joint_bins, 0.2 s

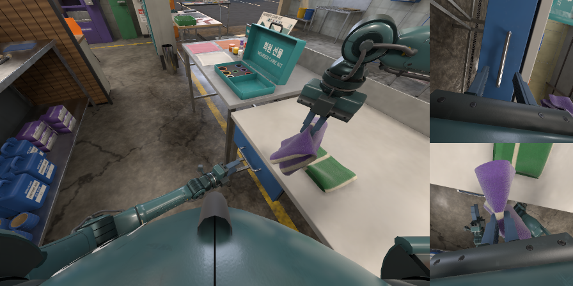R joints 112 60 -101 114 -77 92 -82, 406 -255 1034, 1 0 -100, -70 -72 -1, 12. L joints 24 15 -66 72 -152 -8 -91, 480 -92 742, 59 -79 -17, 6 -17 98, 46. Torso joints 386. Base. Head 0 48. Camera 108 0 1312, 67 0 -74, 0 -100 0

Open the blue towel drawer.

128 128 128 128 128 128 128 14 136 121 120 116 150 124 113 100 128 128 128 128 128 128
